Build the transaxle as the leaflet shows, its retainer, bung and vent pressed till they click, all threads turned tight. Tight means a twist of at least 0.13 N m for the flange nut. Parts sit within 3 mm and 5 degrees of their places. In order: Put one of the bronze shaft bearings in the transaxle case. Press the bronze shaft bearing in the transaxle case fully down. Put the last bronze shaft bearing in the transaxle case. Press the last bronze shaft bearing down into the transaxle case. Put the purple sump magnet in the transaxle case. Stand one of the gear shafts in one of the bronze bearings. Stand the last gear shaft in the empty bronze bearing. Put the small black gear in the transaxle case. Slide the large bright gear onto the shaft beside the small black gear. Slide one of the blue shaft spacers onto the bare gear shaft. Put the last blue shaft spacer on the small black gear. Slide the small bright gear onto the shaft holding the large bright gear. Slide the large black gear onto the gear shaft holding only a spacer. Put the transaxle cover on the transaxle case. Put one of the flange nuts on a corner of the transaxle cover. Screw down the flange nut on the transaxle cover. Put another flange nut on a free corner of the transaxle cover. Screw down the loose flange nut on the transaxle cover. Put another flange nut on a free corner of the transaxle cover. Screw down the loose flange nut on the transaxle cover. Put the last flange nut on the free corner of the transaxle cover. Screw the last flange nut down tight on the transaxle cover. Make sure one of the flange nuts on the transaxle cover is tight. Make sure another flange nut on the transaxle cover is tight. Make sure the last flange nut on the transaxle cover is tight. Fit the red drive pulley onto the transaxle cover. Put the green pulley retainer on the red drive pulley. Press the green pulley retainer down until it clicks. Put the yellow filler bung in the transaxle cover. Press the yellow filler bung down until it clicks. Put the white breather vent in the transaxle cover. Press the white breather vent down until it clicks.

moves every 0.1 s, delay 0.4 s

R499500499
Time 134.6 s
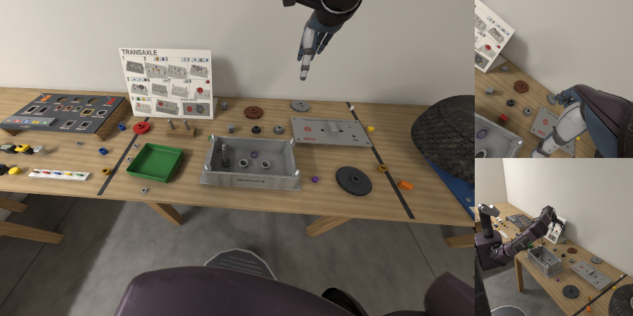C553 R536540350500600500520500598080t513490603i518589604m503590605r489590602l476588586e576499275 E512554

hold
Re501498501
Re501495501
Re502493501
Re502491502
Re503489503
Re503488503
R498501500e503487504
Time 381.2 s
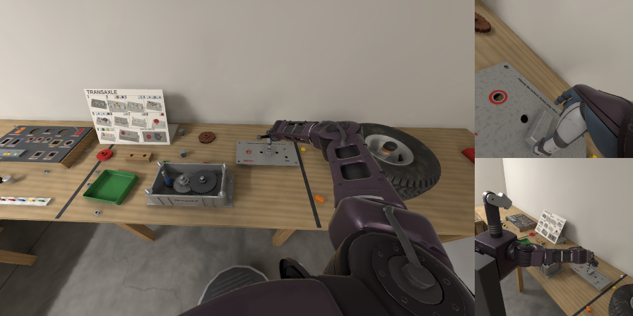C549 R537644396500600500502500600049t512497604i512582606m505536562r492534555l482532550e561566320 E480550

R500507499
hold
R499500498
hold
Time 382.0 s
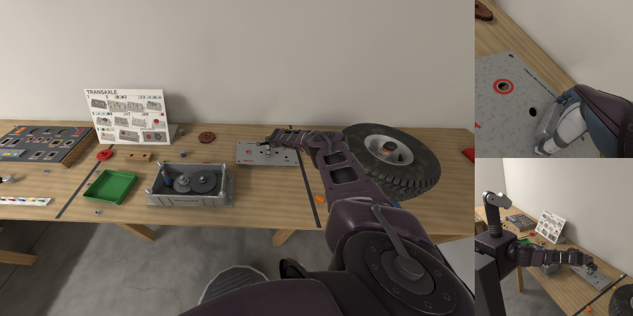C549 R537654396500600500502500600049t512497604i512582606m505536562r492534555l482532550e556573319 E480550

Rt500504500i500496500
Rt500504500i500496500
Rt500504500i500496500
Rt500504500i500501500
Rt500508500i500492500
Rt501526497i502473497m500500498r500500498l500501498
Rt504542489i505457488m500500497l501500498
Rt504546485i505454485r500500497l501500498
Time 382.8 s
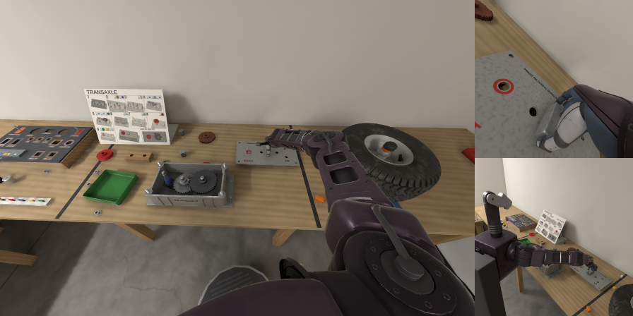C549 R537654396500600500502500600037t512506604i512575606m505536562r492534555l482532550e556573319 E480550

Rt505547484i507453484m500500497l501500498
Rr500500498
Rm500500497r500500498l500500498
Ri505451483r500500498l500500498
hold
R499497499t503544484m500500498r500500498l500500498
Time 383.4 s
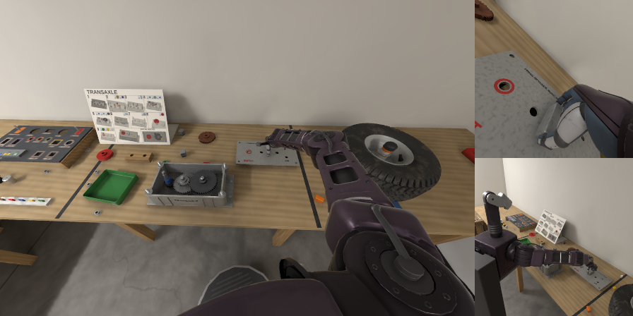C549 R538654396501600500502500600034t513508605i513574605m505536559r492534553l483533548e556573319 E480550

R499496499
R500495499
R500492499t504543484i506450483m500501498r500501498l500501499
R500485499
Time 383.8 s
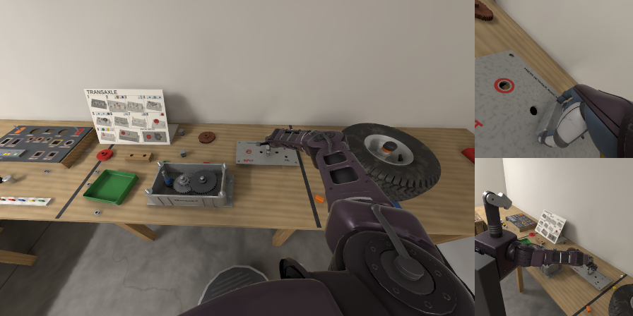C549 R537654396500600499502501600033t513510605i512575605m505536556r492534550l482533545e556573319 E480550

R499476499e509484503
R499467498e513477502
R499459497e517474500
R499457498r499501499l500501499e516475499
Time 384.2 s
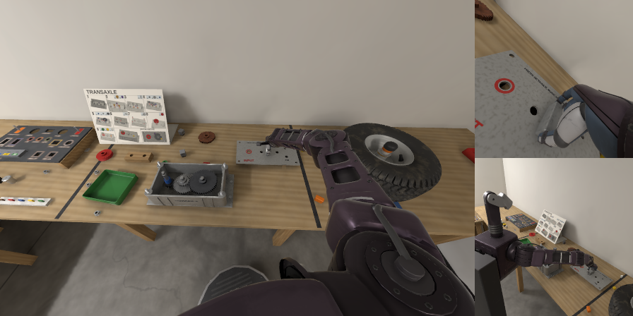C549 R538653395501600499502501600034t512510605i513576605m505537553r492534548l482534544e557572319 E480550

R499458498
R499463498
R499467498
R499473498
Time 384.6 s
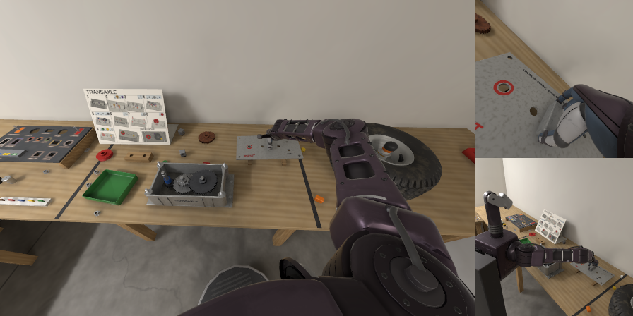C549 R537640395501600500502500600034t512510605i513576605m505537553r492535548l482534543e562564319 E480550

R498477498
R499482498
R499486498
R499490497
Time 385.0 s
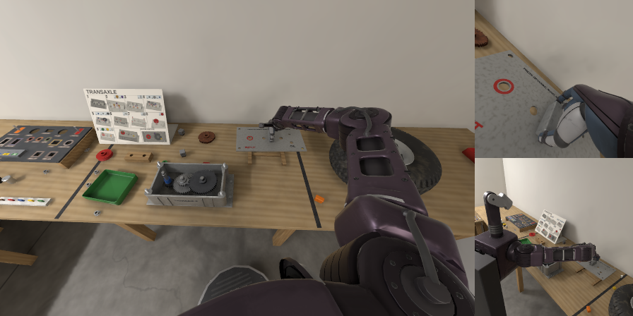C549 R538627395501600500502500600034t512510605i513576605m505537553r491535547l482535542e567556318 E480550

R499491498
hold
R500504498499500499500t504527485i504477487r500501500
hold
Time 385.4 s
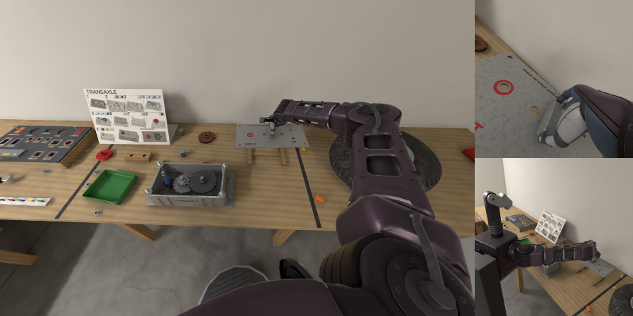C549 R537622395501600499502501600034t512510605i513576605m505537553r491535547l482535542e569553317 E480550

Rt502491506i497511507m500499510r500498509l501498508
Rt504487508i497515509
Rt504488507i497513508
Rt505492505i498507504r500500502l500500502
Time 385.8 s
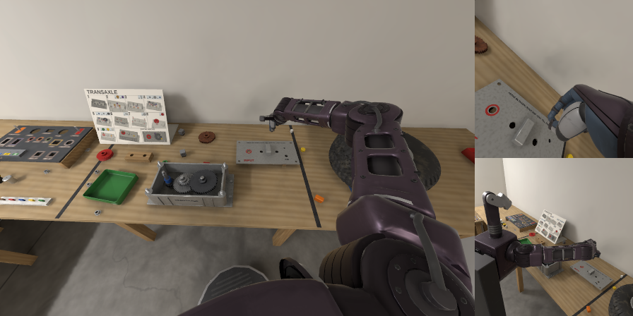C549 R537621396501600499502501600000t509538598i516540599m505537553r491536547l482535542e569552318 E480550

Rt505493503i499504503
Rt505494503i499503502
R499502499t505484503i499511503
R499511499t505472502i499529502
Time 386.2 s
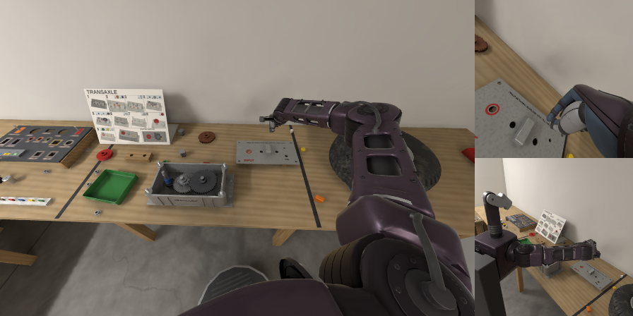C549 R537621396501600499502501600000t507539601i515539603m505536562r491534555l482533550e569552318 E480550

R499522500t503462502i498541503
R499532500501499501500t502469500i499534500
R499537501
R499533500
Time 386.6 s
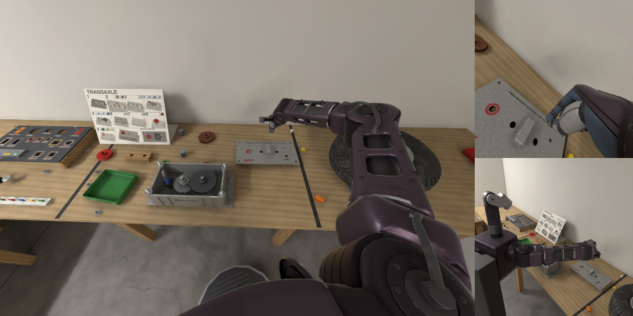C549 R537621396501600499502501600000t507538602i515538603m505536562r491534555l482533550e569553318 E480550

R499525500501499500500t501498500i499501499
R500516499
R500510499
R500506499
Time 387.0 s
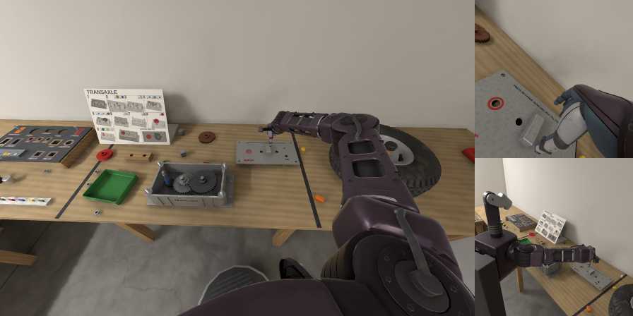C549 R537636397500600500502500600049t511498604i513582606m505536562r491534555l482533550e565560319 E480550

R499503499
hold
hold
hold
